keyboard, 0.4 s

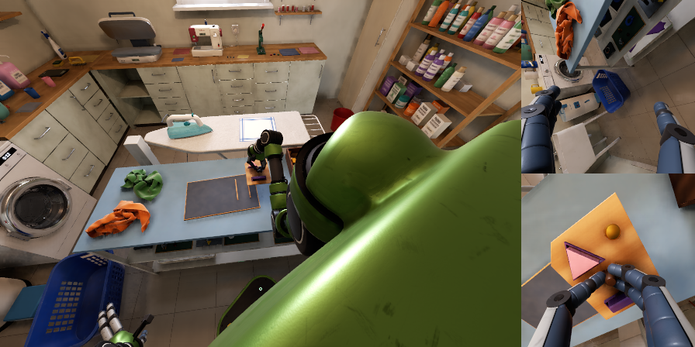R -19 715 591, 1 100 0, 94 -1 -35, 4, tips 0 -11 145, 12 8 146, -12 12 147. L -418 713 -37, -59 69 42, 56 72 -41, 126, tips 0 75 145, 12 -74 147, -12 -74 147. Base. Head -48 52. Camera 855, 0 79 61, 100 0 0

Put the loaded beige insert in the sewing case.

R> d64 r3 w32 e1 x4
